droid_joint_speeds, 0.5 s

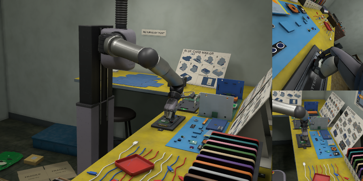R joints 85 26 60 103 74 98 -4, 403 -117 19, 2 -1 -100, -7 -100 1, 0, tips 15 34 88, 17 42 89, 6 37 54, -8 36 48. Torso joints 808. Base. Camera 831 -1435 515, -42 88 -24, 90 44 4

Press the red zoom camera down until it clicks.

[0.11, 0.08, 0.03, 0.11, 0.06, 0.06, -0.02, 0.84, -0.002, -0.031, 0.004, -0.006, 0.044, 0.006, 0.000, -0.001, 0.012, 0.000, -0.005, 0.013, 0.001, 0.000, 0.000, 0.000]
